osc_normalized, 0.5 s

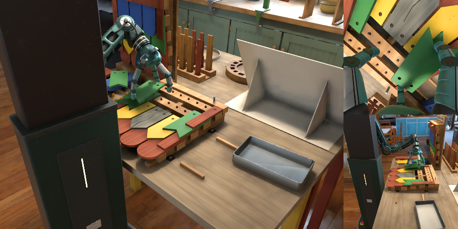R 38 -389 106, -25 -7 -97, 92 31 -26, 138, tips 0 -61 152, 76 44 151, -73 42 151. Base. Camera -799 214 633, 66 -54 -53, -63 -78 1

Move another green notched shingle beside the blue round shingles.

[0.646, -0.117, 0.002, 0.013, -0.013, 0.440, -0.66, 0.000, 0.000, 0.000, 0.000, 0.000, 0.000, 0.000, 0.000, 0.000, 0.000, 0.000, 0.000]
